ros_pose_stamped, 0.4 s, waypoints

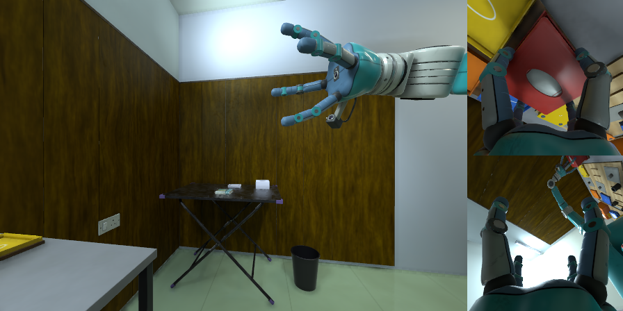R 450 -85 370, 0 100 0, -100 0 2, 126, tips 0 -73 123, 73 0 123, 0 73 123, -73 0 123. L 449 627 81, 1 -1 -100, -16 -99 0, 110, tips 0 62 125, 63 0 124, 0 -61 125, -64 0 125. Base. Head 0 0. Camera 168 0 244, 100 0 0, 0 -100 0
right_pose: {position: {x: 0.4502, y: -0.0851, z: 0.3700}, orientation: {x: -0.494, y: 0.506, z: 0.506, w: 0.494}}
right_gripper: {position: 0.1261}
right_thumb: {thumb_x: 0.0000, thumb_y: -0.0731, thumb_z: 0.1231}
right_index: {index_x: 0.0727, index_y: 0.0000, index_z: 0.1231}
right_middle: {middle_x: 0.0000, middle_y: 0.0726, middle_z: 0.1233}
right_ring: {ring_x: -0.0726, ring_y: 0.0000, ring_z: 0.1233}
left_pose: {position: {x: 0.4494, y: 0.6266, z: 0.0812}, orientation: {x: 0.997, y: -0.079, z: 0.003, w: 0.003}}
left_gripper: {position: 0.1103}
left_thumb: {thumb_x: 0.0000, thumb_y: 0.0623, thumb_z: 0.1247}
left_index: {index_x: 0.0632, index_y: 0.0000, index_z: 0.1244}
left_middle: {middle_x: 0.0000, middle_y: -0.0614, middle_z: 0.1249}
left_ring: {ring_x: -0.0640, ring_y: 0.0000, ring_z: 0.1246}
base: {forward: 0.0000, left: 0.0000, turn_left: 0.000}
head: {pan: 0.001, tilt: 0.002}

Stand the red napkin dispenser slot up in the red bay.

right_pose: {position: {x: 0.4501, y: -0.0853, z: 0.3700}, orientation: {x: -0.494, y: 0.506, z: 0.506, w: 0.494}}
right_thumb: {thumb_x: 0.0000, thumb_y: -0.0736, thumb_z: 0.1231}
right_index: {index_x: 0.0727, index_y: 0.0000, index_z: 0.1238}
right_middle: {middle_x: 0.0000, middle_y: 0.0717, middle_z: 0.1234}
right_ring: {ring_x: -0.0721, ring_y: 0.0000, ring_z: 0.1231}
left_pose: {position: {x: 0.4472, y: 0.6288, z: 0.0781}, orientation: {x: 0.997, y: -0.079, z: 0.003, w: 0.002}}
left_gripper: {position: 0.0953}
left_thumb: {thumb_x: 0.0000, thumb_y: 0.0233, thumb_z: 0.1222}
left_index: {index_x: 0.0012, index_y: 0.0050, index_z: 0.1124}
left_middle: {middle_x: 0.0000, middle_y: -0.0064, middle_z: 0.1159}
left_ring: {ring_x: -0.0010, ring_y: 0.0050, ring_z: 0.1136}
